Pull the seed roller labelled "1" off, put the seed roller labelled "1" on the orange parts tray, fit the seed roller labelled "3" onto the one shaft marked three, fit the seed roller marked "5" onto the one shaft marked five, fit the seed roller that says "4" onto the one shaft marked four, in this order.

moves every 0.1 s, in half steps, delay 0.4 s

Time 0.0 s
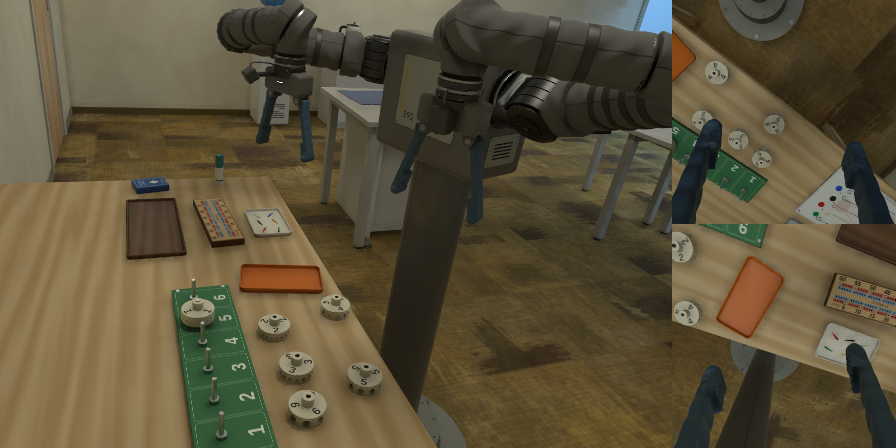C526 R484592520500600500425500567124e446542593 L549581438500600500575500434124e630521417

hold
R502500511 L491504501502494499500
R503500527 L479512504503484498500
R504500559 L453528508507466496500
R506500593 L422548515510444494500
R507500602 L394564519515422493500
R506500588 L374576522517408494460
R505500558 L364580524521402496460
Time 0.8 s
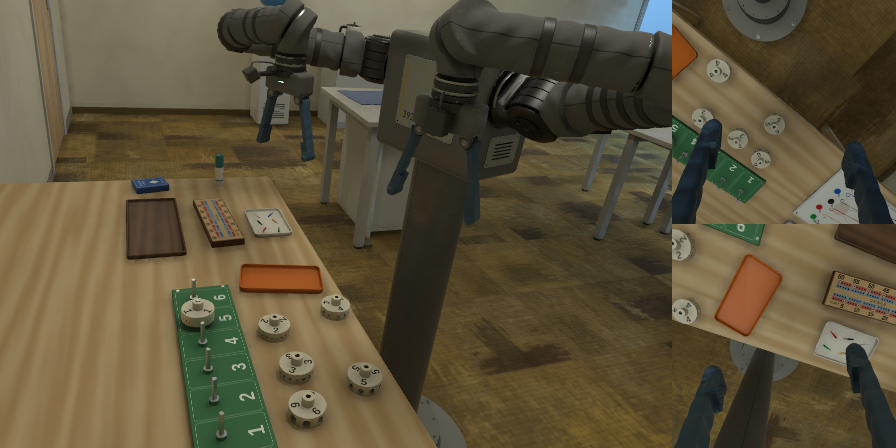C526 R484592524500600500425500567124e446543596 L546582438501600502580500440124e626520417

R503500531 L359584524521398499470
L355584525523396502500
L355584525520396506500e414564497
L354584523521396511500e425568500
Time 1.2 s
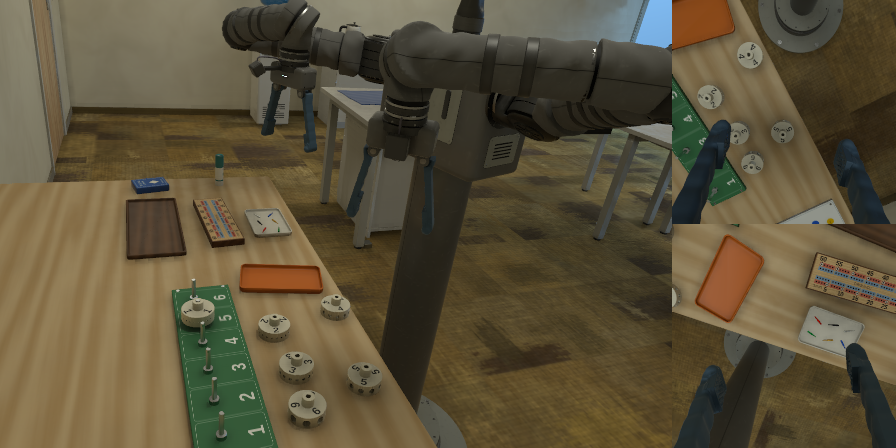C526 R485592539500600499425500567124e446543611 L524595442502599514600499490084e607523414

L354584523520396513500e432570505
L353584521518396517500
L354582518515396521500
L354582518512396523500
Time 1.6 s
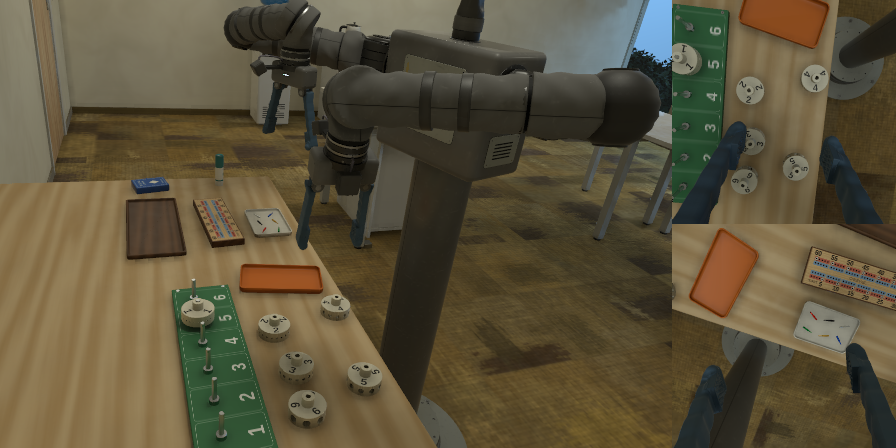C526 R485592540500600500425500567124e447543612 L500609446489597522588499547078e590533414

L352580517510396524500
L358578518508398524500
L364574517504404526500
L388560513502420522500
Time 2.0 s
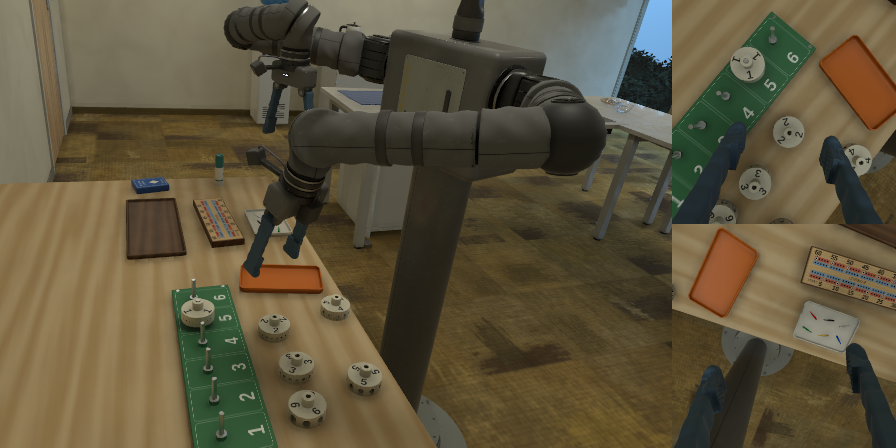C526 R485592540500600500425500567124e447543612 L480621448471594519554500584078e578545416

L415544508500440519500
L447524505499462513500
L472512501
hold
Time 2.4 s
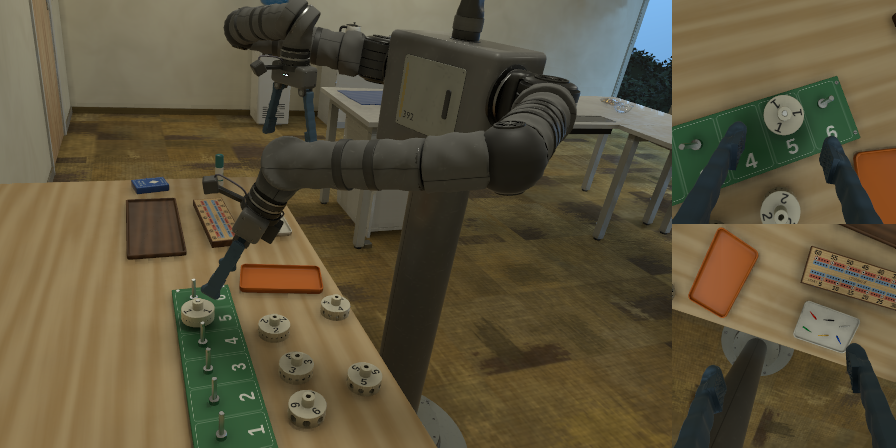C526 R485592540500600500425500567124e447543612 L458634451455589502502499600078e563555422

hold
hold
hold
L500504500
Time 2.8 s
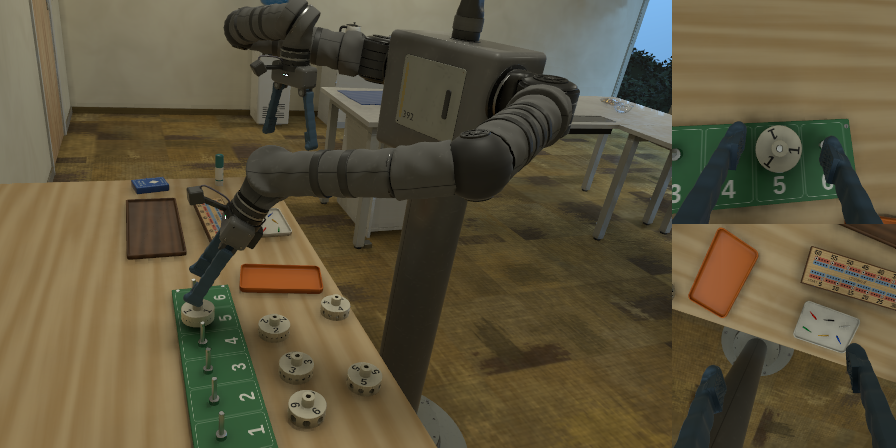C526 R485592540500600500425500567124e447543612 L451638451451587494486499599078e558558426

L500512500
L499528498
L499542498
L499552498
L500554500
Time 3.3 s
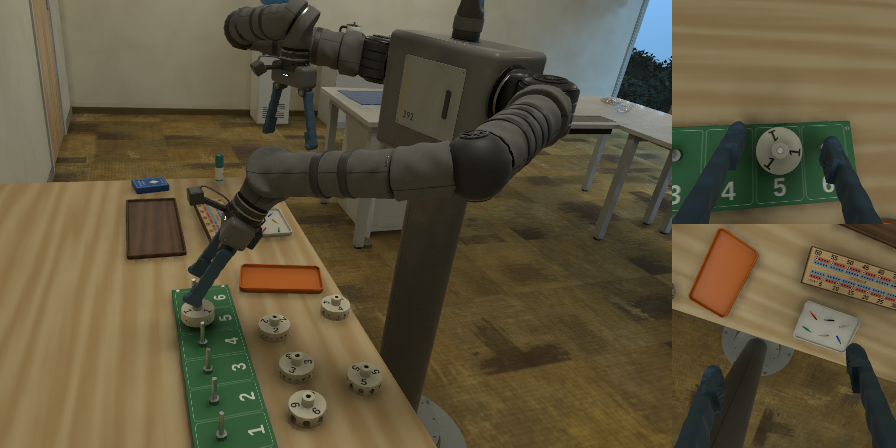C526 R485592540500600500425500567124e447543612 L451638451450587493486500599078e558559426

L500544500
L500532500
hold
L500508500
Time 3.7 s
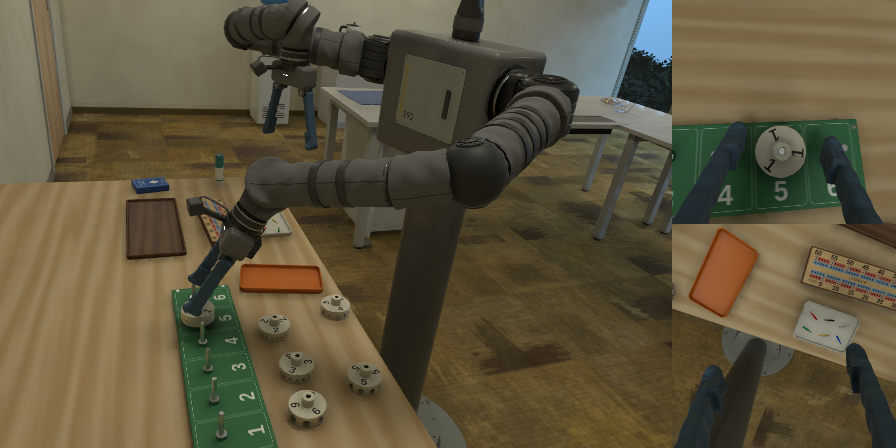C526 R485592540500600500425500567124e447543612 L451644451451587493486500599078e557563427

hold
L500500500500498500460
L500500500500498500460
L500500500500500500460
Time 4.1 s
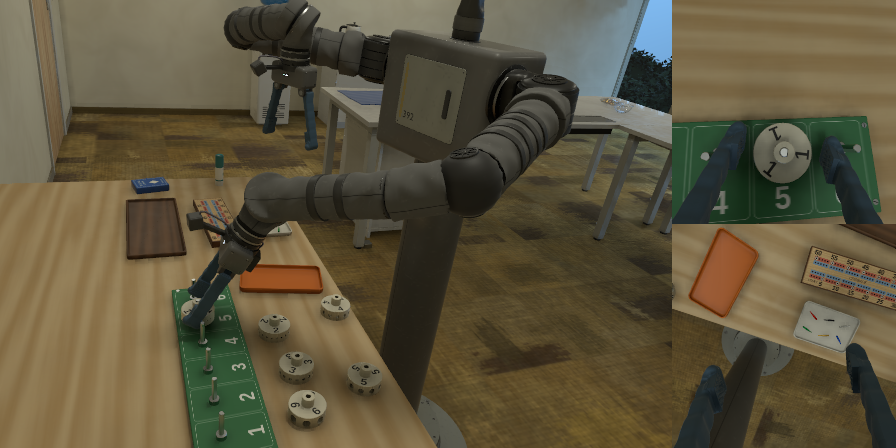C526 R485592540500600500425500567124e447543612 L451649451451587493486500599078e557566428

hold
L500502500500500500460
L500500500500500500490
L500500500500500500490
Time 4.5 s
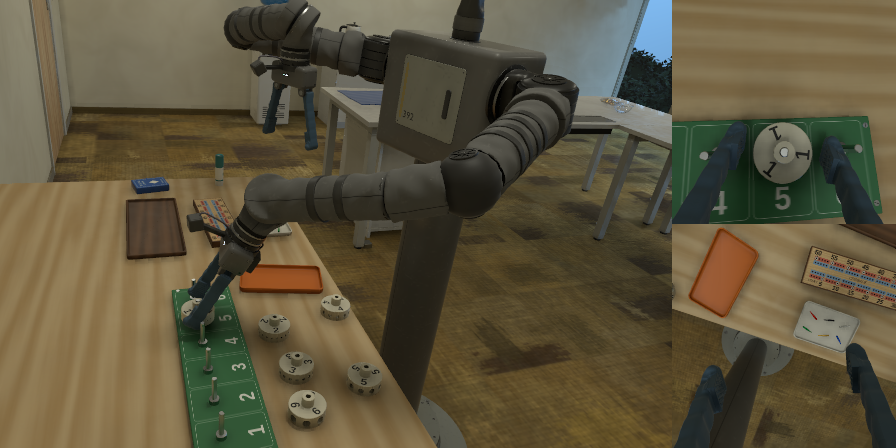C526 R485592540500600500425500567124e447543612 L451650451451587493485500599060e557566428

L500500500500500500490
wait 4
L500494500
L500488500
L500474500
L500460500
L500450500
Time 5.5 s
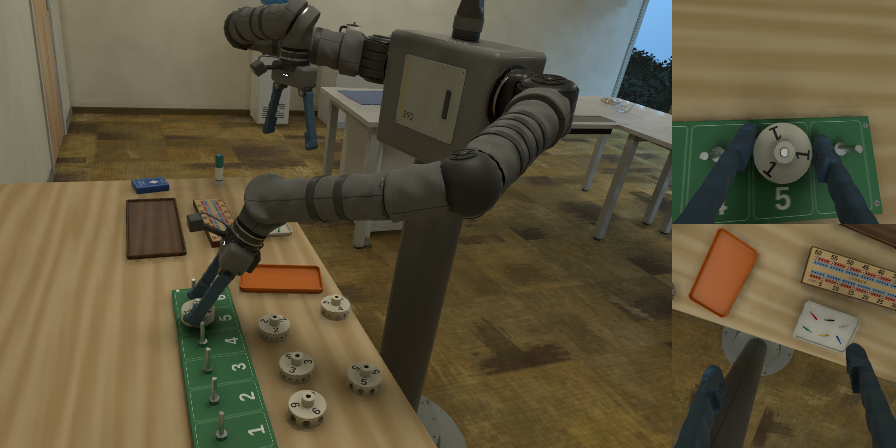C526 R485592540500600500425500567124e447543612 L451650451451587493485500599058e557566428

L500444500
L500448500
L500460500
L500474500
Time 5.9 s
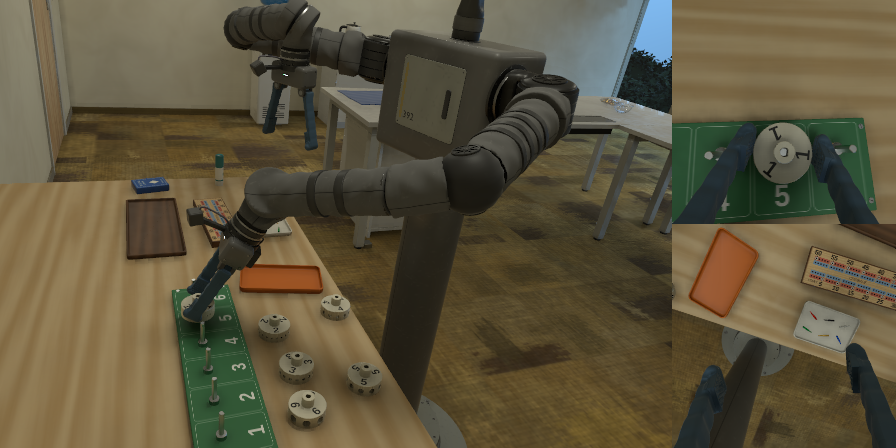C526 R485592540500600500425500567124e447543612 L451645451451587493485500599058e557563427

hold
hold
hold
hold
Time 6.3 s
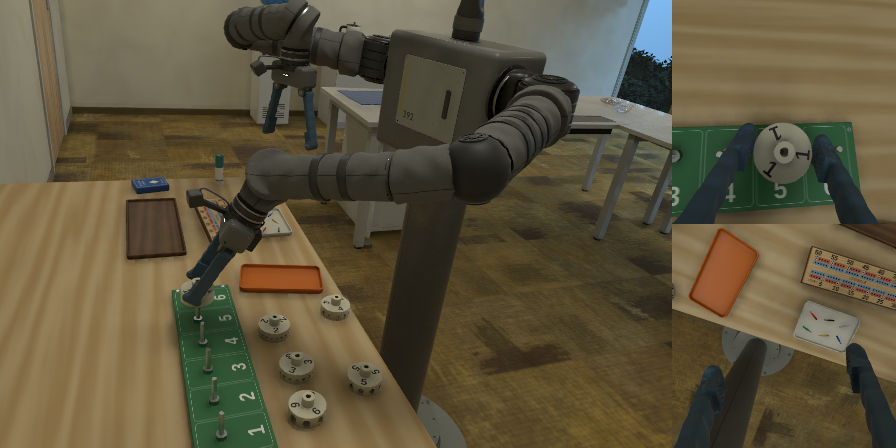C526 R485592540500600500425500567124e447543612 L451637451450587493485500599058e558559426

L509490511500506500500
L521484527500516500500e514482489
L543482553500532500500e528480480
L563488581500548500500e536482475
L580494606500562500500
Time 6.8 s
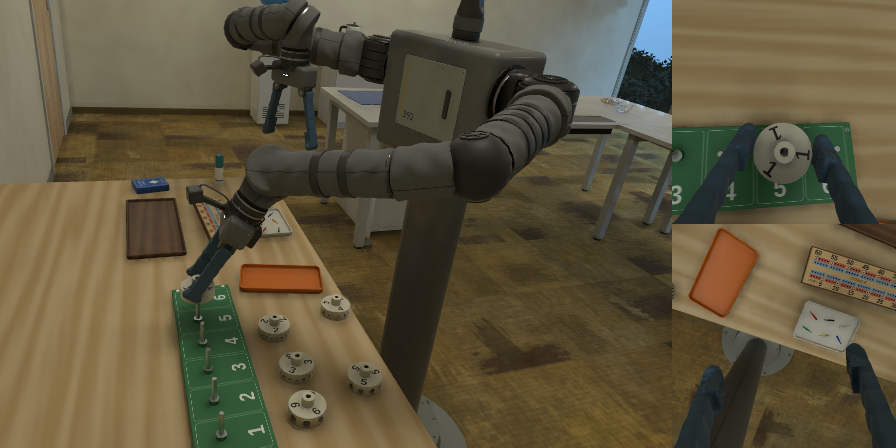C526 R485592540500600500425500567124e447543612 L451636452450587494487500599058e558559426

L592498617502570499500
L599500624502574499500
L601502628502576499500
L600514626502574499500
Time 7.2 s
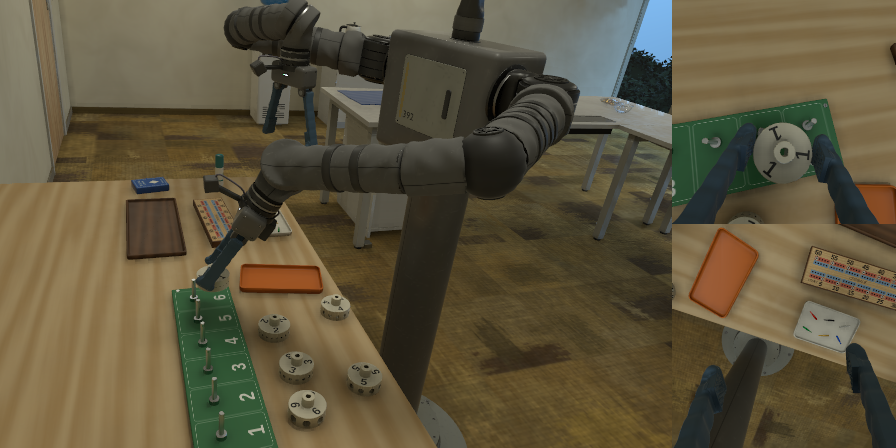C526 R485592540500600500425500567124e447543612 L459634463450586504509501600058e563556422

L595530618502570499500e503508498
L579554597502558499500e495522503
L560570573502546499500e491534508
L538566545502528499500e491536508
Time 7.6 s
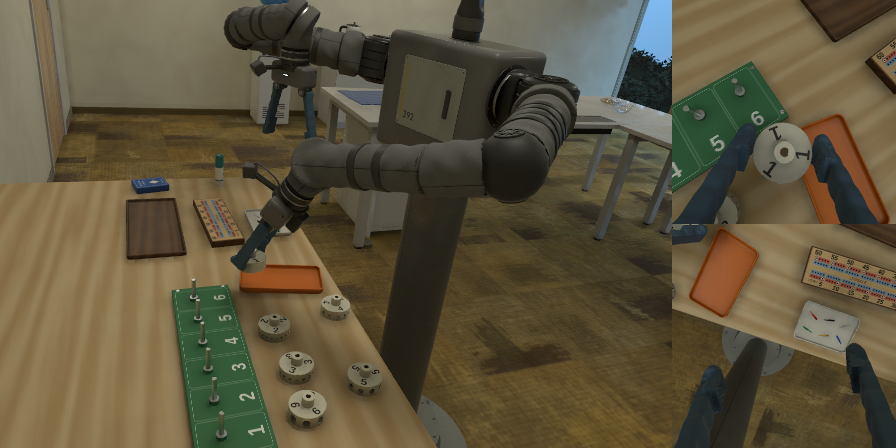C526 R485592540500600500425500567124e447543612 L475635483456586524548501587058e569555420

L519552523
L507530507
hold
L500504500
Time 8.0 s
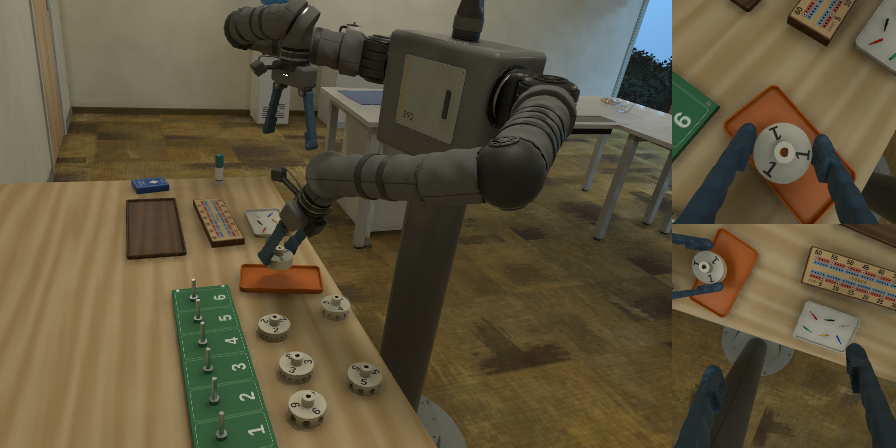C526 R485592540500600500425500567124e447543612 L486644497465586536571500570058e567560420

hold
hold
L500504500
L500510500
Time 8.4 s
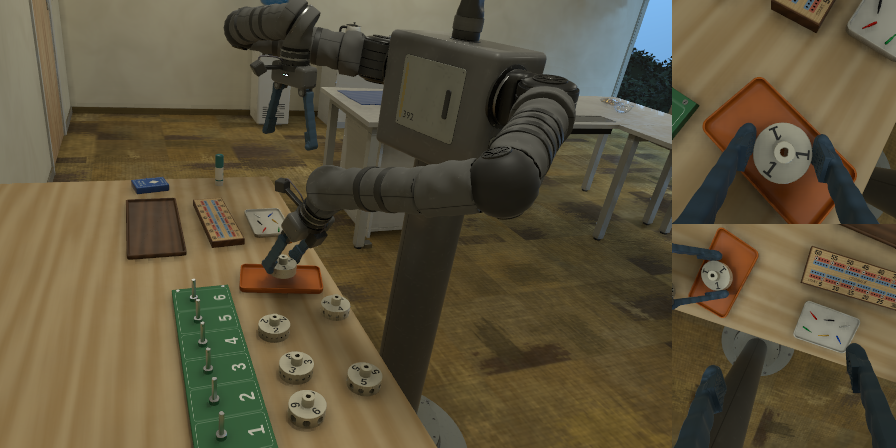C526 R485592540500600500425500567124e447543612 L487648498465586537572500569058e567562421

L499522498
L499528498
L500528500
L500522500
hold
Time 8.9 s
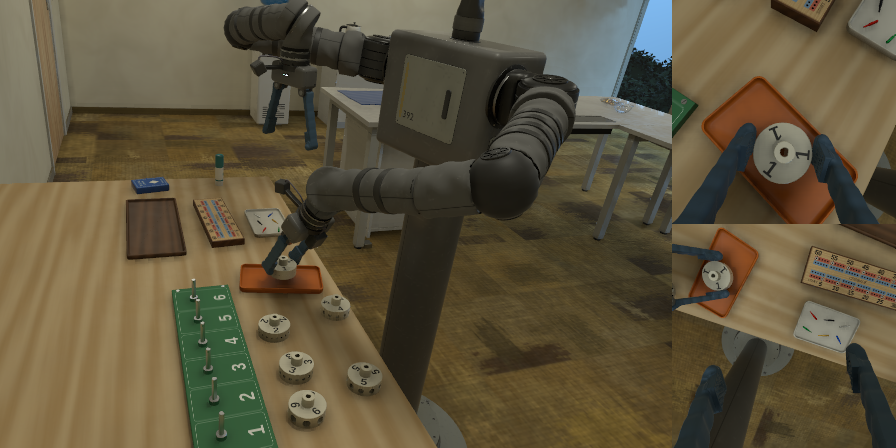C526 R485592540500600500425500567124e447543612 L487650498466586537573500569058e567563421

hold
hold
L500502500500500500514
L500500500
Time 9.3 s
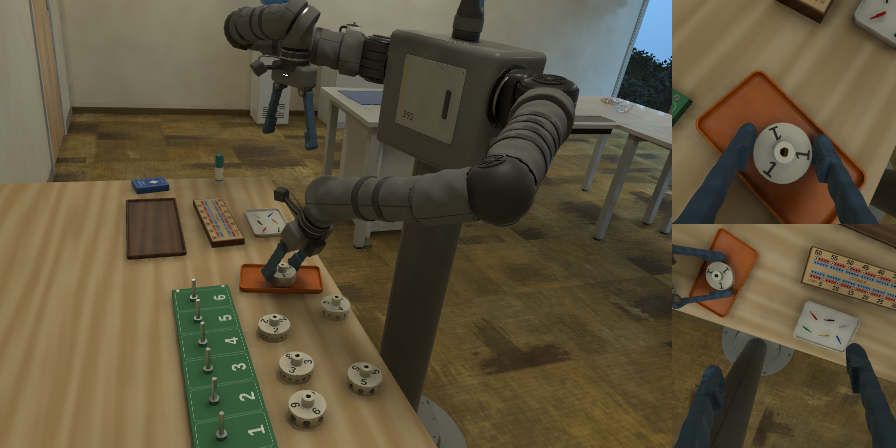C526 R485592540500600500425500567124e447543612 L487654498465586537572500569058e567566422

hold
hold
hold
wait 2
L500488500
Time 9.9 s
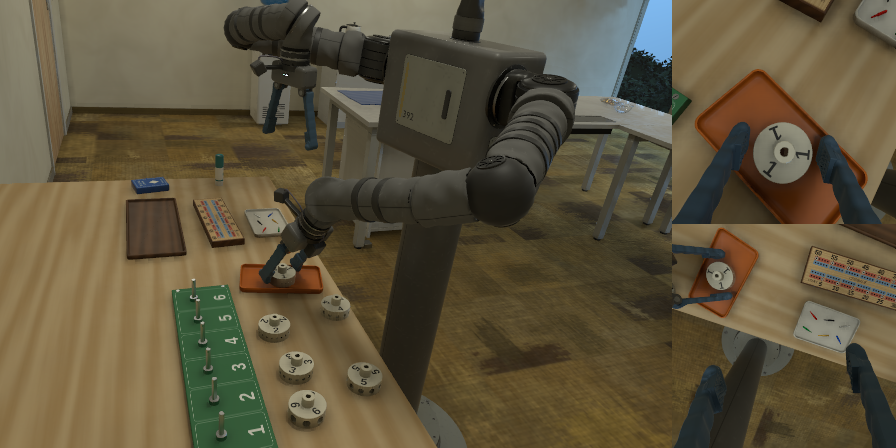C526 R485592540500600500425500567124e447543612 L487654498465586537572500569072e567566422

L500474500
L499448498
L501428494500498500468
L502418477500488500500
L506422454500476500500e539450476
L511442415500454500500e565462469
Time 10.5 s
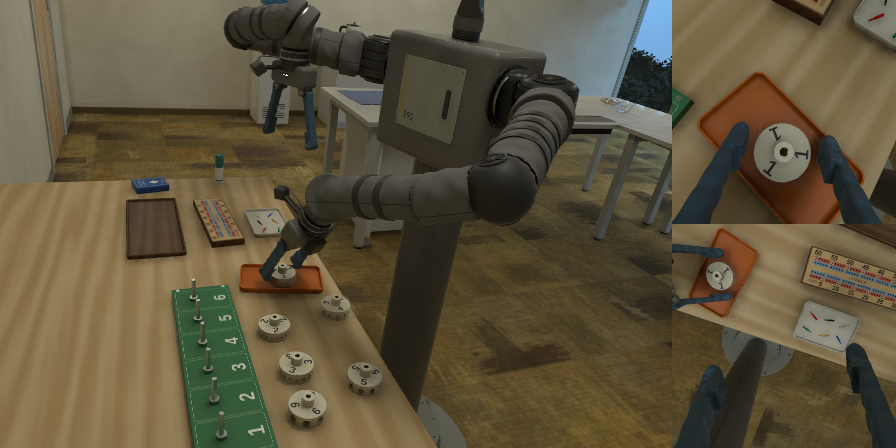C526 R485592540500600500425500567124e447543612 L487650498465586537572500569072e567564421

L516464382500436500500
L521484357502422499500
L523494344500416500500
L524498339500412500500
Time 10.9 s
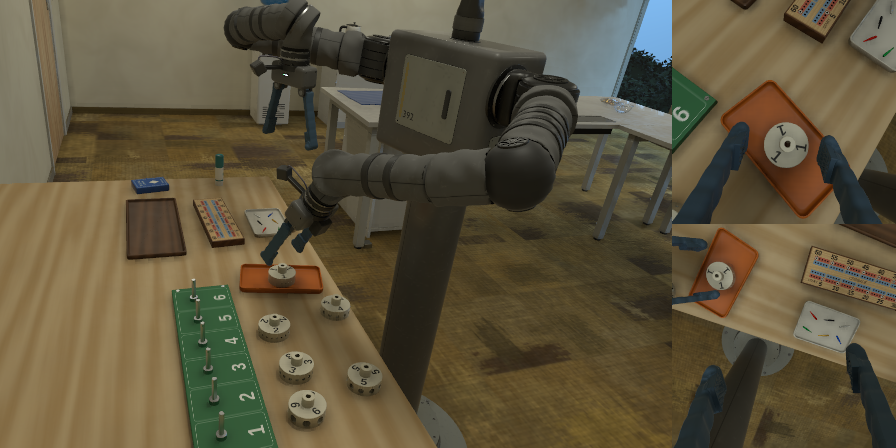C526 R485592540500600500425500567124e447543612 L488637489460586530560500580044e573556417

L523500337499410498500e575504484
L525500336499410498500e561500488
L525502336497412499500e547498492
L526504342497414499500e536502494
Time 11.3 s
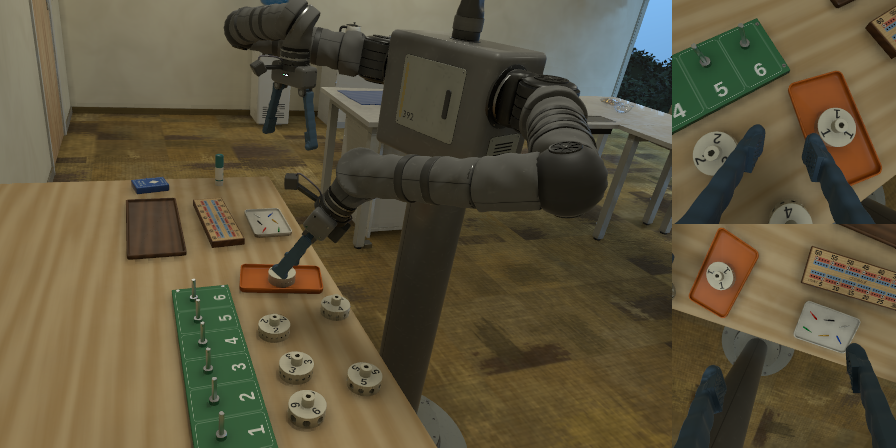C526 R485592540500600500425500567124e447543612 L492635467451586512523499597040e589556412

L525512355497422499500e522506498
L519520387497438499500e512510500
L514524421497456499500e501510502
L508520457
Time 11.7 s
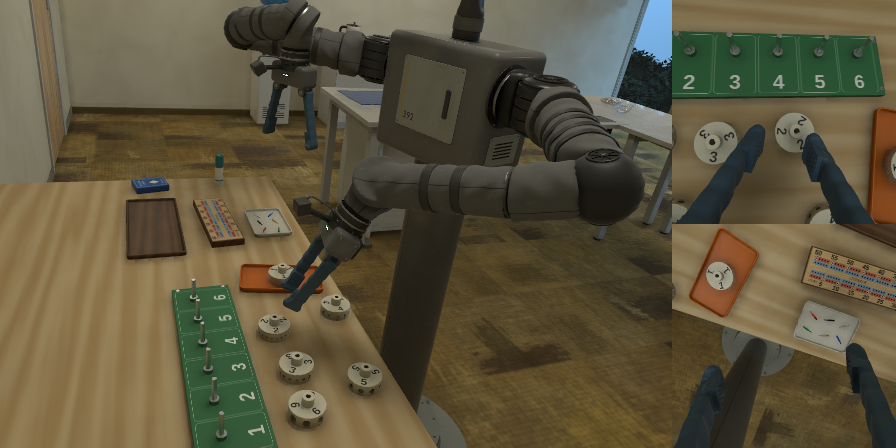C526 R485592540500600500425500567124e447543612 L496636440452587487473499596040e599557411

L504512481500488500500
L501504494500496500500
hold
hold
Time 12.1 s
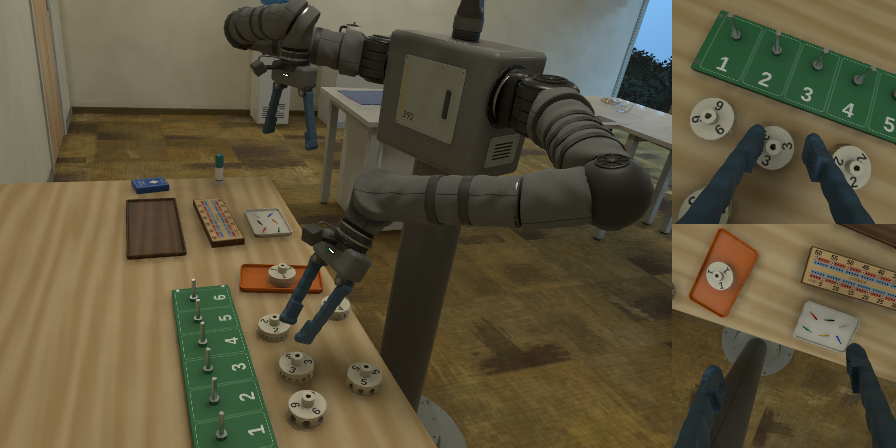C526 R485592540500600500425500567124e447543612 L499639425458587473446500584040e600558411

hold
L500506500
L500514500
L500528500
L500538500
L501548502
